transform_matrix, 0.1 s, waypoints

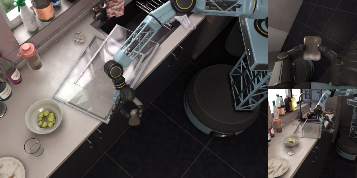R 781 433 916, -37 55 -75, 85 -12 -51, 40, tips 0 -33 176, 30 123 158, 0 31 178, -30 117 163. Camera 825 953 2289, -3 -44 -90, -100 0 3
matrix: 0.370 0.851 -0.374 0.781 0.828 -0.120 0.547 0.433 0.421 -0.512 -0.749 0.916; gripper: 0.040; thumb: 0.000 -0.033 0.176; index: 0.030 0.123 0.158; middle: 0.000 0.031 0.178; ring: -0.030 0.117 0.163

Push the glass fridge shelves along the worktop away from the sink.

matrix: 0.476 0.850 -0.224 0.757 0.792 -0.304 0.530 0.300 0.383 -0.430 -0.818 0.932; gripper: 0.036; thumb: 0.000 -0.032 0.175; index: 0.030 0.122 0.159; middle: 0.000 0.028 0.178; ring: -0.030 0.123 0.158
